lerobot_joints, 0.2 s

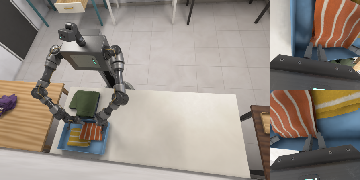R joints 80 17 -116 73 -45 8 -31, 573 -104 843, 0 31 -95, 0 -95 -31, 18. L joints 81 17 -115 74 -45 8 -30, 574 100 846, 0 -31 -95, 0 -95 31, 18. Torso joints 821. Base. Camera 828 631 2270, -41 -16 -90, -12 99 -12
{"right_j1.pos": 80.4, "right_j2.pos": 16.9, "right_j3.pos": -115.5, "right_j4.pos": 73.4, "right_j5.pos": -45.0, "right_j6.pos": 8.3, "right_j7.pos": -30.6, "right_grip.pos": 16, "left_j1.pos": 80.7, "left_j2.pos": 16.7, "left_j3.pos": -115.4, "left_j4.pos": 73.5, "left_j5.pos": -44.9, "left_j6.pos": 8.3, "left_j7.pos": -30.4, "left_grip.pos": 16, "t1.pos": 821.0, "forward.pos": 0.0, "left.pos": 0.0, "turn_left.pos": 0.0}

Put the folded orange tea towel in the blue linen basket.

{"right_j1.pos": 81.3, "right_j2.pos": 17.9, "right_j3.pos": -115.3, "right_j4.pos": 74.7, "right_j5.pos": -45.5, "right_j6.pos": 8.5, "right_j7.pos": -30.5, "right_grip.pos": 19, "left_j1.pos": 81.6, "left_j2.pos": 17.7, "left_j3.pos": -115.1, "left_j4.pos": 74.9, "left_j5.pos": -45.5, "left_j6.pos": 8.4, "left_j7.pos": -30.2, "left_grip.pos": 19, "t1.pos": 821.0, "forward.pos": 0.1, "left.pos": 0.0, "turn_left.pos": 0.0}
